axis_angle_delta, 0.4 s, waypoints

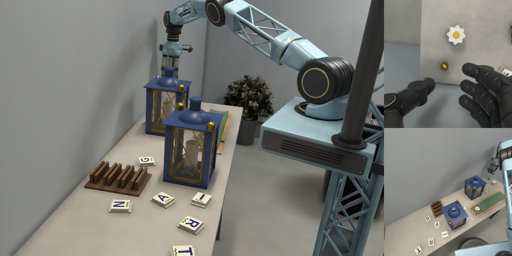R 881 -407 153, -1 0 -100, -39 92 1, 40, tips 0 -33 176, 30 31 178, 0 30 178, -30 31 178. Camera -131 1209 651, 44 -81 -38, -87 -50 7

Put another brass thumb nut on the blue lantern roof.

position: 1.3 -0.7 -8.9; rotation: -0.47 -0.82 -0.33 0.6; gripper: 4.0; thumb: 0.0 0.1 0.0; index: 0.0 -0.1 0.0; middle: 0.0 0.0 0.0; ring: 0.0 -0.1 0.0
